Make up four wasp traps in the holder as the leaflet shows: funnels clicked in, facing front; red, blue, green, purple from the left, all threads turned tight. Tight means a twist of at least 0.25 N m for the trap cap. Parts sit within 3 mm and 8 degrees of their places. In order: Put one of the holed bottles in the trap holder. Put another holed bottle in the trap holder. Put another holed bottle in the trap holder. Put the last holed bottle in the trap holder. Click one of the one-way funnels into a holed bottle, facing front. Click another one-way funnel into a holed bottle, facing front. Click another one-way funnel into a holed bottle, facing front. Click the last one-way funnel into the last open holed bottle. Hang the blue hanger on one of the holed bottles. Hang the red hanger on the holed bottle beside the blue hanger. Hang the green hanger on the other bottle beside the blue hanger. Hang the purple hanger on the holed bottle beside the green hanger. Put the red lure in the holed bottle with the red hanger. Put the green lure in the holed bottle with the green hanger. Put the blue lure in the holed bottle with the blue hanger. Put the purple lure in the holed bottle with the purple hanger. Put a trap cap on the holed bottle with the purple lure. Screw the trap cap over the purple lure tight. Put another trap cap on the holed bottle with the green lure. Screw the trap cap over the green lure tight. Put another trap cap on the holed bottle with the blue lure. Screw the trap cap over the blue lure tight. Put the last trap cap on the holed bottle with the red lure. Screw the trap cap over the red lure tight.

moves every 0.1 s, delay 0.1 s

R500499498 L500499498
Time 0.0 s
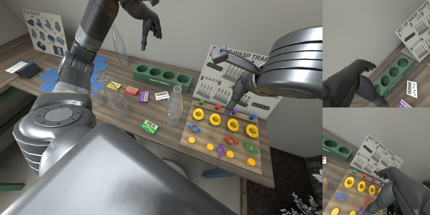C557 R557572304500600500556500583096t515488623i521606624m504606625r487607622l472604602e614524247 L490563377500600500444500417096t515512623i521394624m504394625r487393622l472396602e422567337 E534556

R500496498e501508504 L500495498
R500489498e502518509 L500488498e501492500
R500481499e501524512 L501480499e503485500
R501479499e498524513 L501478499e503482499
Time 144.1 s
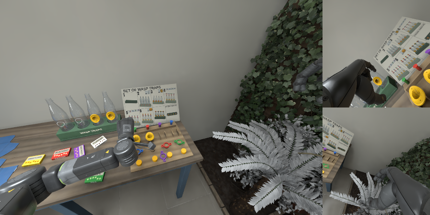C537 R611540323500600500508500600052t515513624i524580625m507580625r490540566l479539559e636544247 L457612355463573558497561421049t515497624i515409626m506457574r490460566l478461560e399601282 E500536

L520514506494515513500
L518516508494515513500e501492508
L516519509495515513500e501491508
L515520510495515513500
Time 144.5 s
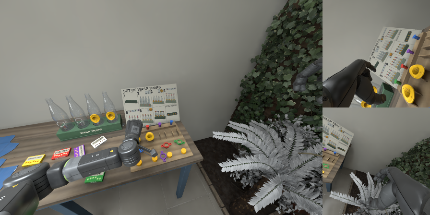C537 R611540323500600500508500600052t515513624i524580625m507580625r490540566l479539559e636544247 L465618357462571559471552419049t515497624i515409626m506457574r490460566l478461560e400600284 E500536

L514522511494515514500
L514522512494515514500
L514522512494515513500
L514522512494515513500
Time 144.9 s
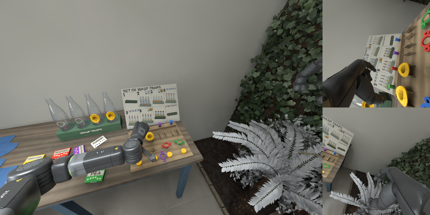C537 R611540323500600500508500600052t515513624i524580625m507580625r490540566l479539559e636544247 L471626362461568562447538424049t515497624i515409626m506457574r490460566l478461560e401597287 E500536

L514522512494515513500
L514522511494515513500
L514522511494515513500
L514522512494515513500e511489513
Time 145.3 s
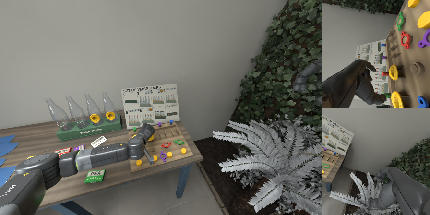C537 R611540323500600500508500600052t515513624i524580625m507580625r490540566l479539559e636544247 L476635367461566564428521434049t515497624i515409626m506457574r490460566l478461560e404595291 E500536

L514522512494515513500e513489514
L511517509495513511500e512490512
L508512505497509507500e508495508
L503505503499505504500
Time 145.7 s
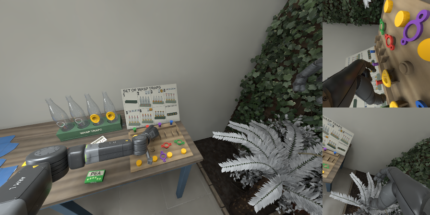C537 R611540323500600500508500600052t515513624i524580625m507580625r490540566l479539559e636544247 L481643371462565566415504448049t515497624i515409626m506457574r490460566l478461560e409592296 E500536

L500502501
hold
hold
hold
L500505498
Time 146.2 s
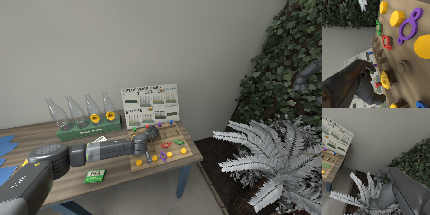C537 R611540323500600500508500600052t515513624i524580625m507580625r490540566l479539559e636544247 L482644372462564567413502450049t515497624i515409626m506457574r490460566l478461560e410591297 E500536

L500511498499499499500
L499516497
L498514498
L499510498
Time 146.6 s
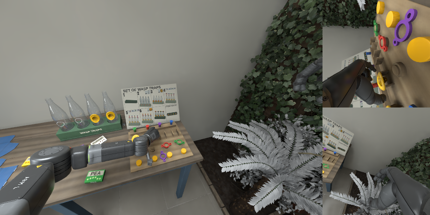C537 R611540323500600500508500600052t515513624i524580625m507580625r490540566l479539559e636544247 L482648371462565566414502449049t515497624i515409626m506457574r490460566l478461560e411593296 E500536

hold
hold
Lt500495500i500502500
Lt500489500i500508500
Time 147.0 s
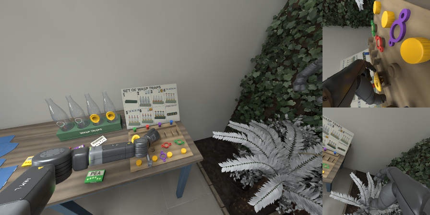C537 R611540323500600500508500600052t515513624i524580625m507580625r490540566l479539559e636544247 L482650371462565566414502449049t515497624i515410626m506457574r490460566l478461560e411594295 E500536

Lt500487500i500512500
Lt500495500i500511500
Lt500497500i500505500
Li500502500m500500499
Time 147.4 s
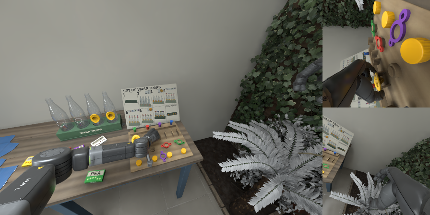C537 R611540323500600500508500600052t515513624i524580625m507580625r490540566l479539559e636544247 L482650371462565566414502449035t515488624i515419626m506457574r490460566l478461560e411594295 E500536

Lt500492500i500505500m500500497r500500498l500500498
Lt501491499i501507499r500500497l501500497
Lt501490499i501509499m500500497
Lm500500497r500500497l501499497
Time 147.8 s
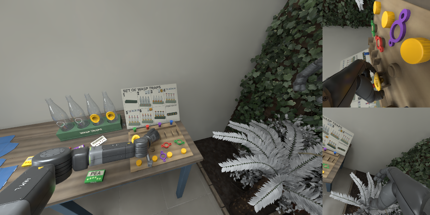C537 R611540323500600500508500600052t515513624i524580625m507580625r490540566l479539559e636544247 L482650371462565566414502449033t515486624i515419626m507457572r490460564l479461557e411594295 E500536

Lm500500497r500500497
Lm500500497r500500497l500500498
Lm500500497r500500497l500500498
hold
L499493500m500500497r500499497l500499498
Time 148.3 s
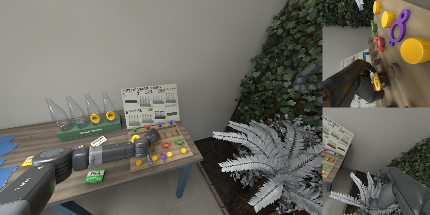C537 R611540323500600500508500600052t515513624i524580625m507580625r490540566l479539559e636544247 L482650371462565566414502449033t515486624i515419625m507457567r490460559l479460554e411594295 E500536

L498482500
L494472501502498498500
L486470501503494493500m500499498r499499499l500499499
L479475501503489489500e484497492
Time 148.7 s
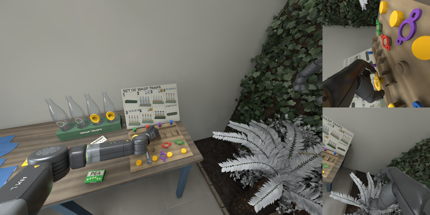C537 R611540323500600500508500600052t515513624i524580625m507580625r490540566l479539559e636544247 L481643371462565566415504448033t515486624i515419625m507457564r491459557l479459552e409592296 E500536

L474481501504486487500e484501489
L474485501504485486500m500499499r500499499
L474486501504485485500
L474487501504485485500
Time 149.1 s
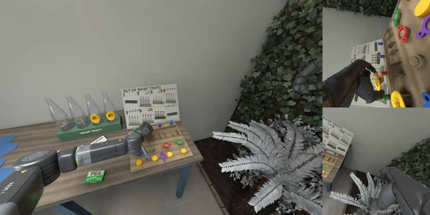C537 R611540323500600500508500600052t515513624i524580625m507580625r490540566l479539559e636544247 L472637372462568563427520435033t515486624i515419625m507455563r490458556l478459551e403592292 E500536

L474486501504485485500
L473487501504484486500
L474487502504484486500
L473487502505484486500
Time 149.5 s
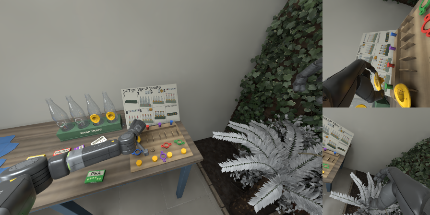C537 R611540323500600500508500600052t515513624i524580625m507580625r490540566l479539559e636544247 L462632372464572559447536423034t515486624i515419625m507455562r490458556l478459551e399595287 E500536

L473487501505485486500e491502491
L473488501504485485500
L473489501504485485500
L473490501504485485500
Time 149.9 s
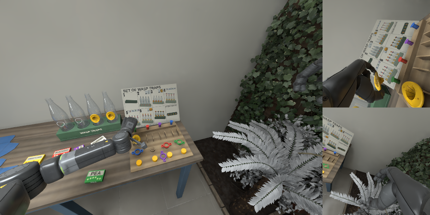C537 R611540323500600500508500600052t515513624i524580625m507580625r490540566l479539559e636544247 L453627373467576556472549417034t515486624i515419625m507455562r490458556l478459551e395596283 E500536

L472490501504485486500
L472491501504484486500
L472492501504484486500
L472493501504485486500e495501493
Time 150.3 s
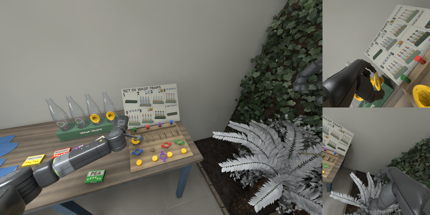C537 R611540323500600500508500600052t515513624i524580625m507580625r490540566l479539559e636544247 L443624373471579554499556417034t515486624i515419625m507455562r490458556l478459551e393598279 E500536

L471494502504485486500e494500493
L471495501504485486500e495501494
L471497501504484485500e497503494
L470497501504484485500e497503493
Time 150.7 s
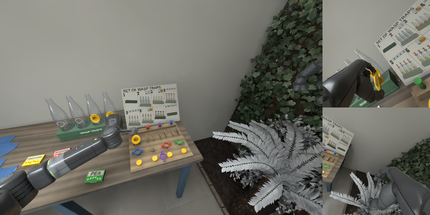C537 R611540323500600500508500600052t515513624i524580625m507580625r490540566l479539559e636544247 L433622374475582552525558422034t515486624i515419625m507455562r490458556l478459551e391598277 E500536

L470498501504485486500e497502494
L470499501504485486500e497502494
L471500501504485486500e497502495
L471499501504484485500
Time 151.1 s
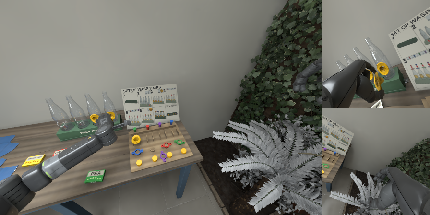C537 R611540323500600500508500600052t515513624i524580625m507580625r490540566l479539559e636544247 L422622374481583552551554433034t515486624i515419625m507455562r490458556l478459551e390599274 E500536

L471499501504484486500
L471499501504485486500
L471499501504485486500
L470500501504485485500t499492499r500499500
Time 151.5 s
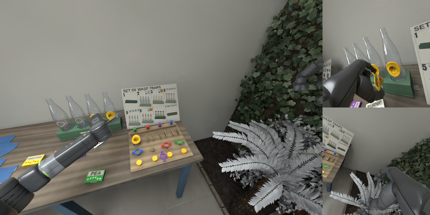C537 R611540323500600500508500600052t515513624i524580625m507580625r490540566l479539559e636544247 L411622375486583553573545448034t515486624i515419625m507455562r490458556l478459551e389600272 E500536

L470500500504485485500
L471500500504485486500e498499498
L471499501504484486500
L471499501504484486500
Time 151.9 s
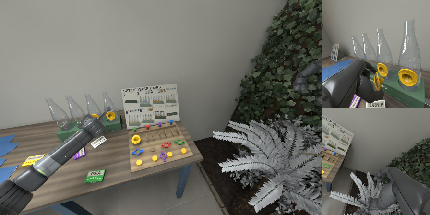C537 R611540323500600500508500600052t515513624i524580625m507580625r490540566l479539559e636544247 L400622375492583556589532466034t514486624i515420625m507455562r490457556l478459551e389601271 E500536

L471499501504485486500
L471500500504485486500
L471500500504485485500t501491499
L471500500504484485500
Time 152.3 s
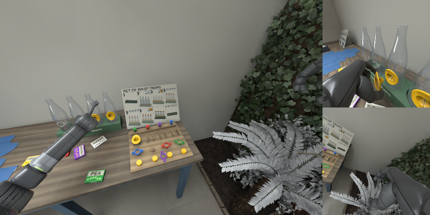C537 R611540323500600500508500600052t515513624i524580625m507580625r490540566l479539559e636544247 L390622376495581559598515487034t514486624i515420625m507455562r490457556l478459551e389601271 E500536

L471500501504485485500e500497503
L471500501504485486500
L471499501504485486500
L471499500504484486500
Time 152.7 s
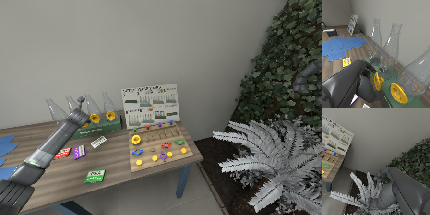C537 R611540323500600500508500600052t515513624i524580625m507580625r490540566l479539559e636544247 L379622377499578562600496507034t514486624i515419625m507455562r490457556l478459551e390600272 E500536

L471499500504484485500
L475500500504487487500
L483499500503491491500
L491499500501495495500
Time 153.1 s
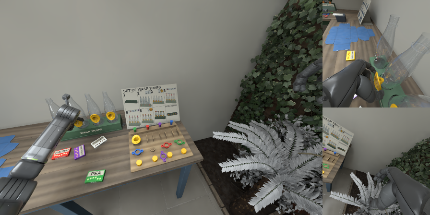C537 R611540323500600500508500600052t515513624i524580625m507580625r490540566l479539559e636544247 L369622377501575566594477524034t514486624i515419625m507455562r490457556l478459551e391599275 E500536

L496499499
L499499499500499500500
Lt502492499i500509499
hold
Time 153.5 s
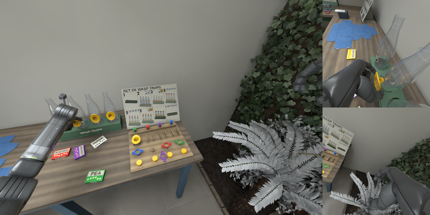C537 R611540323500600500508500600052t515513624i524580625m507580625r490540566l479539559e636544247 L367622377501574567593474528034t514486624i515419625m507455562r490457556l478459551e391599275 E500536

hold
L500505503502501503500
L501510506504501506500
L500510509
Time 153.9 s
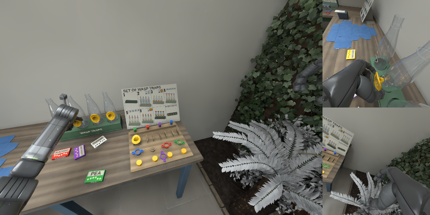C537 R611540323500600500508500600052t515513624i524580625m507580625r490540566l479539559e636544247 L367623378499574568593476527034t516486624i515420625m507455562r490457556l478459551e391599275 E500536

L498504511t499491500
L497499511
L497499509
L497499507
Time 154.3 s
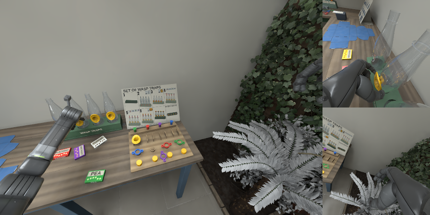C537 R611540323500600500508500600052t515513624i524580625m507580625r490540566l479539559e636544247 L367625382497572569594478526034t515486624i515420625m507455562r490457556l478459551e394600277 E500536

L498500505
L499499503
hold
hold
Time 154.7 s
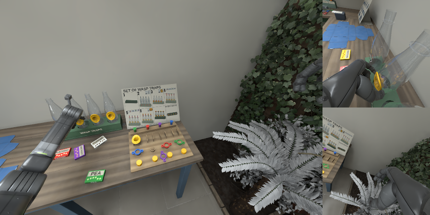C537 R611540323500600500508500600052t515513624i524580625m507580625r490540566l479539559e636544247 L366625384497572569594478526034t515486625i515420625m507455562r490457556l478459551e395599280 E500536

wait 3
L499500499
hold
L499501499
hold
hold
L500500500
L500501500
hold
L500499500
hold
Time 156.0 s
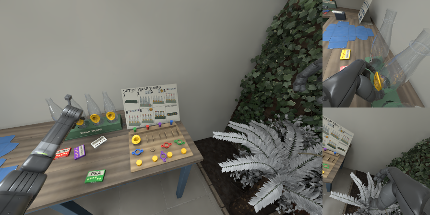C537 R611540323500600500508500600052t515513624i524580625m507580625r490540566l479539559e636544247 L366625384497572569594478526034t515486625i515420625m507455562r490457556l478459551e395599280 E500536

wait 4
Lt500494500i501505500
Lt500499500i500501500
Lt500501500i500499500
Lt500502500i500499500
Lt500502500i500498500
Lt500503500i500498500
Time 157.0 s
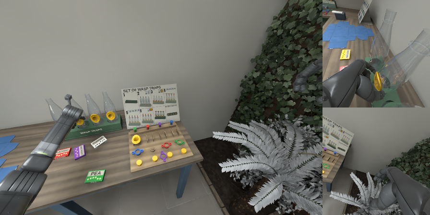C537 R611540323500600500508500600052t515513624i524580625m507580625r490540566l479539559e636544247 L366625384497572569594478526036t515488625i515418625m507455562r490457556l478459551e395599280 E500536

Lt500507500i500493500m500501503r500501502l500501501
Li500494500m500502507r500503504l501503503
Li500496500m500502508r500502506l501502505
Lm500501507r500501505l500501503
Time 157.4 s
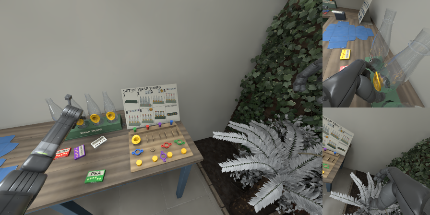C537 R611540323500600500508500600052t515513624i524580625m507580625r490540566l479539559e636544247 L366625384497572569594478526045t514494625i515412625m507456566r490458558l478460553e395599280 E500536

L500499497m500499505r500500504l500500502
L501499492r500501503l500500502
L502500489500500502500t500497500i500504500m500499502r500500503l501500504
L503500490497500507500t500491500i500505500
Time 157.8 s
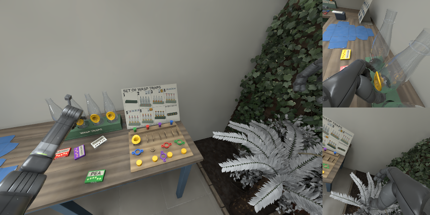C537 R611540323500600500508500600052t515513624i524580625m507580625r490540566l479539559e636544247 L366625383497572569594479526047t515496625i515411625m507456573r490460564l478461557e395599279 E500536

L504501493494500512500i500505500
L504500495493500514500t500497500i500505500
L504501496494500513500t500502500i500501500
L502500498496500508500t501492499i501510499m500500499r500500499l500500499
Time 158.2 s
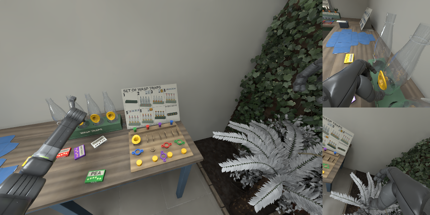C537 R611540323500600500508500600052t515513624i524580625m507580625r490540566l479539559e636544247 L367626380488575565596492527036t515488625i515417625m507456574r490460566l479461560e395601278 E500536

L500500499t500501500i500501500m499500500r499500500l500500499
Lt500497500i500504500r499500500
Lt501484498i502517498m500500498r500500498l500500499
Lt500496500i500504500m501500500r501500500l500500501
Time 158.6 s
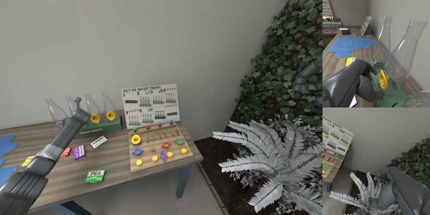C537 R611540323500600500508500600052t515513624i524580625m507580625r490540566l479539559e636544247 L367626379483576562596500527033t515487625i515422625m506456574r490460566l479461559e395601278 E500536

Lt500497500i500501500m500500501
Li499495501r500500501
hold
hold
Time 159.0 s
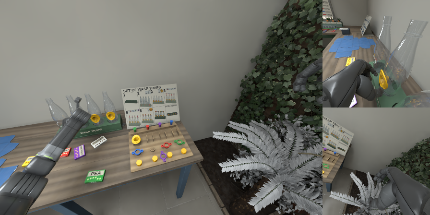C537 R611540323500600500508500600052t515513624i524580625m507580625r490540566l479539559e636544247 L367626379483576562596500527022t515479624i515427625m506456574r490460566l478461560e395601278 E500536

hold
L499497502500499500500
L498496504
L498495506
L498496506
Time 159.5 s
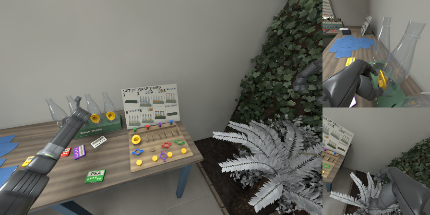C537 R611540323500600500508500600052t515513624i524580625m507580625r490540566l479539559e636544247 L367625380482576562596500528022t515479624i515427625m506456574r490460566l478461560e396600280 E500536

L498495506
L497496505
L497495505
L497496505
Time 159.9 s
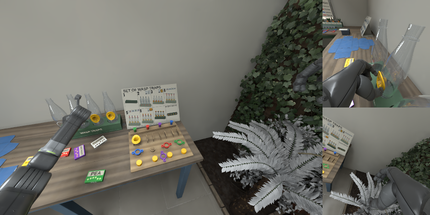C537 R611540323500600500508500600052t515513624i524580625m507580625r490540566l479539559e636544247 L366624383482576562596500528023t515479624i515427625m506456574r490460566l478461560e397599282 E500536

L498497504
hold
Lt500499500
hold
Li499501500
L499499501
L498499504
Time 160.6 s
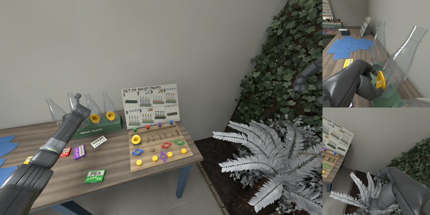C537 R611540323500600500508500600052t515513624i524580625m507580625r490540566l479539559e636544247 L366623384482576562596500528022t515479624i515427625m506456574r490460566l478461560e398598283 E500536

L498499506
L498499507
L498500508500500500500t503499500i501501500
L497500509
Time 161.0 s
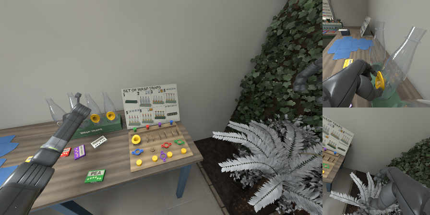C537 R611540323500600500508500600052t515513624i524580625m507580625r490540566l479539559e636544248 L365623385482577562596500528022t512479624i514427625m506456574r490460566l478461560e398597285 E500536

L497500510t505499500
L497500510t506499500
L497500510
L497501511t509498501i502501500
